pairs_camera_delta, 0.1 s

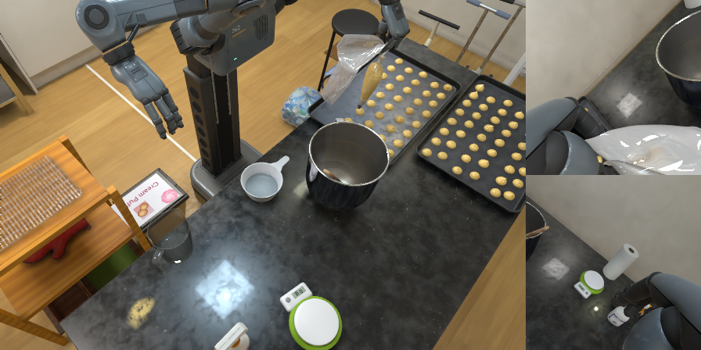R -237 -144 840, -2 55 83, 72 59 -37, 96, tips 17 -13 122, 29 106 124, 6 107 125, -18 107 121. L 371 -393 1147, -11 45 88, -59 -75 31, 0, tips 13 -45 121, 24 -48 123, 6 -45 65, -13 -42 58. Camera 1111, 2 -55 -83

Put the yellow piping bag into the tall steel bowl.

R: position x=+0 y=+0 z=+0 rotation rx=+0.1 ry=+0.0 rz=+0.0 | L: position x=+2 y=+19 z=-48 rotation rx=-2.1 ry=+1.8 rz=+0.0 thumb thumb_x=+7 thumb_y=-19 thumb_z=-8 index index_x=-1 index_y=+17 index_z=-10 middle middle_x=+0 middle_y=+0 middle_z=+0 ring ring_x=+0 ring_y=+0 ring_z=-1
